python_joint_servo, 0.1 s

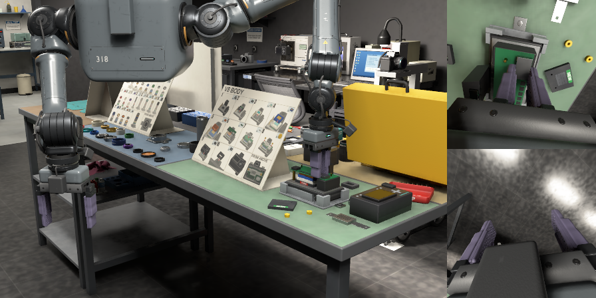R joints 25 -9 -30 83 15 -110 17, 511 -10 957, 0 0 -100, 0 -100 0, 94. L joints 23 120 -82 126 -30 -3 -37, 130 551 967, 0 0 -100, 72 -69 0, 21. Torso joints 682. Base. Camera 1501 492 1393, -96 -15 -26, -15 99 -2
right.servo_j([0.436, -0.156, -0.523, 1.454, 0.264, -1.918, 0.288])
right.gripper.move(0.094)
left.servo_j([0.399, 2.103, -1.428, 2.203, -0.520, -0.055, -0.649])
left.gripper.move(0.021)
torso.move(0.682)
base.move(0.000, 0.000, 0.000)

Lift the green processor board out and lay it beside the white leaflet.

left.servo_j([0.400, 2.112, -1.424, 2.208, -0.523, -0.051, -0.648])
left.gripper.move(0.000)
